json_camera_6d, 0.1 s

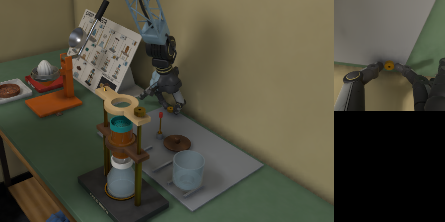R 14 -17 1474, 12 73 67, -75 -38 55, 28, tips 0 -28 176, 30 125 156, 0 23 178, -30 122 160. Base. Camera 771, 6 -86 -51
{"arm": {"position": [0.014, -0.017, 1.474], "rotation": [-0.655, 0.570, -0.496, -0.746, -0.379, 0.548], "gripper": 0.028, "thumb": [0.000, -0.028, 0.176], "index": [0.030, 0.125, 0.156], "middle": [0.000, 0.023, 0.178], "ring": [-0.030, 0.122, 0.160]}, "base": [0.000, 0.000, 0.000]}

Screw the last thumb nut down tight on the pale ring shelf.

{"arm": {"position": [0.013, -0.016, 1.475], "rotation": [-0.655, 0.570, -0.496, -0.746, -0.382, 0.545], "gripper": 0.010, "thumb": [0.000, -0.024, 0.176], "index": [0.030, 0.126, 0.157], "middle": [0.000, 0.023, 0.177], "ring": [-0.030, 0.124, 0.157]}, "base": [0.000, 0.000, 0.000]}
